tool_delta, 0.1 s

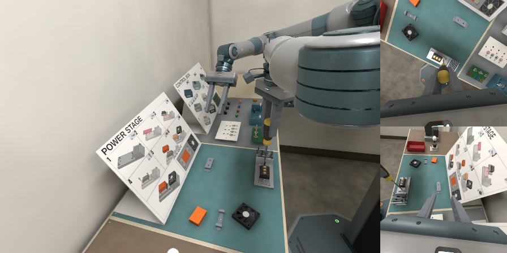R 61 373 734, -32 77 -56, -87 0 49, 48. L 230 375 555, 0 100 0, -31 0 95, 29. Camera 556, -5 51 86, 99 10 0

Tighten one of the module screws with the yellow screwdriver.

R500500500 L500501502500500579489
